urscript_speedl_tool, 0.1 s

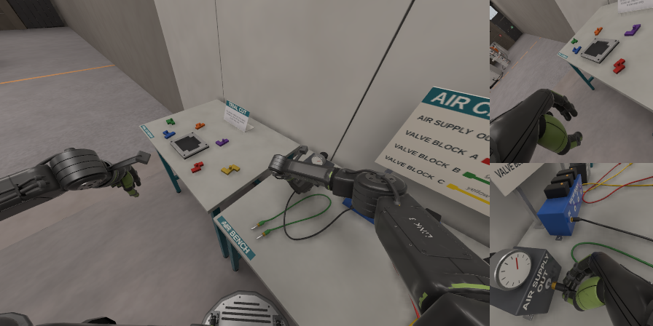R 277 580 477, 37 68 63, 64 31 -71, 4, tips 14 34 125, 24 56 125, 7 51 126, -10 40 66, -21 39 60. L -349 425 314, 0 100 0, 46 0 -89, 28, tips 15 -26 124, 23 -68 125, 6 -68 126, -10 -41 66, -21 -39 59. Base. Camera 630, 0 70 71, 100 0 0

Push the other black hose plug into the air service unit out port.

speedl(in_tool([0.033, 0.002, 0.027, 0.00, 0.00, 0.00]), a=5) # right
rq_move(255) # right
set_thumb([0.000, 0.000, 0.000]) # right
set_index([0.000, 0.000, 0.000]) # right
set_middle([0.000, 0.000, 0.000]) # right
set_ring([0.001, 0.005, -0.017]) # right
set_little([0.000, 0.000, 0.000]) # right
speedl(in_tool([-0.002, 0.003, -0.001, 0.00, 0.00, 0.00]), a=5) # left
rq_move(181) # left
set_thumb([0.000, 0.000, 0.000]) # left
set_index([0.000, 0.000, 0.000]) # left
set_middle([0.000, 0.000, 0.000]) # left
set_ring([0.000, 0.000, 0.000]) # left
set_little([0.000, 0.000, 0.000]) # left
set_base([-0.003, 0.002, 0.01])
